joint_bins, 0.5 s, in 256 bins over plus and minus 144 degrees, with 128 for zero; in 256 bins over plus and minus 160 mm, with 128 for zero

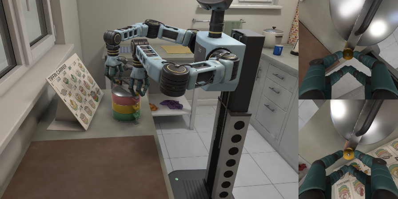R joints 103 20 -102 73 104 -87 -4, 544 -80 173, 0 0 -100, 57 82 0, 19, tips 19 -17 131, 19 18 132, -19 5 127, -19 -5 127. L joints 90 39 -81 113 -87 98 -50, 413 103 174, 0 0 -100, -57 -82 0, 18, tips 19 16 130, 19 -18 131, -19 -5 127, -19 5 127. Torso joints 709. Base. Camera 441 1114 636, -7 -90 -44, -100 6 2

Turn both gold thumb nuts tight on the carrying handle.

129 129 126 130 129 129 146 8 128 127 128 128 128 128 128 129 129 128 127 128 129 128 127 127 129 128 109 9 128 128 128 128 128 128 128 128 128 128 128 128 127 128 128 128
